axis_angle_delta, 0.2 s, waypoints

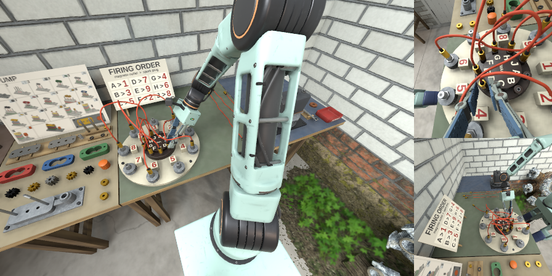R 433 94 85, -10 59 -80, 99 16 0, 24. Base. Camera -8 105 588, 60 -25 -76, -38 -92 0

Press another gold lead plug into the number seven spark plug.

position: 0.0 0.0 0.0; rotation: -0.98 0.19 -0.01 0.9
base: 0.0 0.0 0.0
